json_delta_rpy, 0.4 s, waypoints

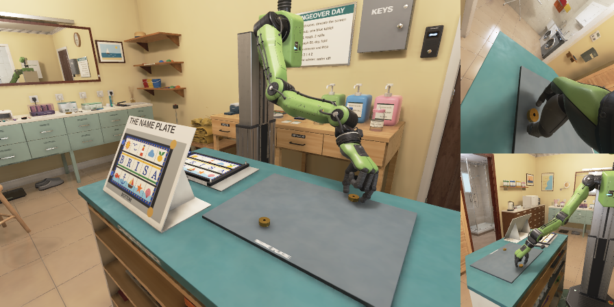R 571 -481 33, -11 -20 -97, 88 -47 0, 26, tips 15 19 125, 15 75 126, 6 43 74, -10 40 66. Base. Camera 719 -1165 367, -64 70 -32, 75 66 -3

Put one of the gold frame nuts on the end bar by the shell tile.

{"arm": {"position": {"x": 0.4, "y": 1.7, "z": -7.7}, "rotation": {"roll": -0.3, "pitch": 0.0, "yaw": -0.1}, "thumb": {"thumb_x": 0.0, "thumb_y": 0.1, "thumb_z": 0.0}, "index": {"index_x": -0.1, "index_y": 0.0, "index_z": 0.1}, "middle": {"middle_x": -0.8, "middle_y": 0.0, "middle_z": 0.3}, "ring": {"ring_x": 0.0, "ring_y": 0.0, "ring_z": -0.1}}, "base": {"forward": 0.2, "left": 0.0, "turn_left": 0.0}}
